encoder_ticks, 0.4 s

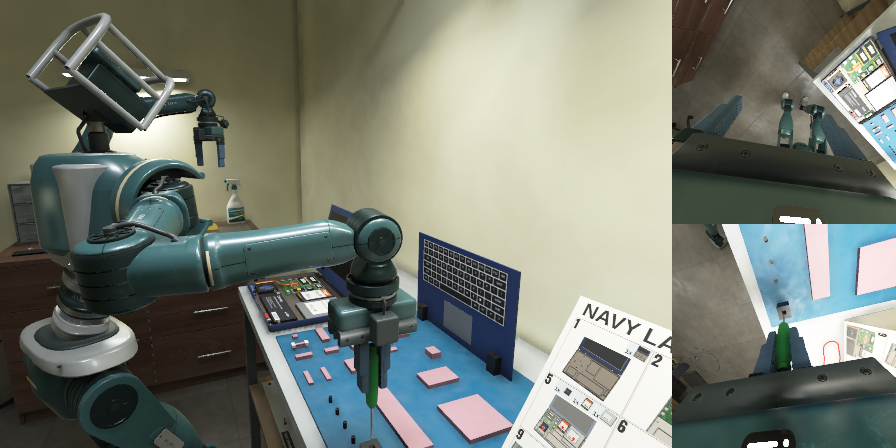R joints 96 134 -89 96 -93 94 -96, 81 -665 160, 2 0 -100, 85 -52 2, 17. L joints 142 37 -124 80 -52 99 -146, 472 249 406, 0 0 -100, 0 -100 0, 110. Torso joints 408. Base. Camera -335 -930 490, 77 60 -21, 62 -79 -1
3140,3568,1030,3143,991,3122,955,17,3658,2469,640,2964,1456,3170,390,110,408,0,0,2048

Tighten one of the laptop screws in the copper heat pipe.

3151,3561,1031,3268,999,3139,953,0,3656,2471,639,2969,1455,3165,392,110,410,0,0,2048
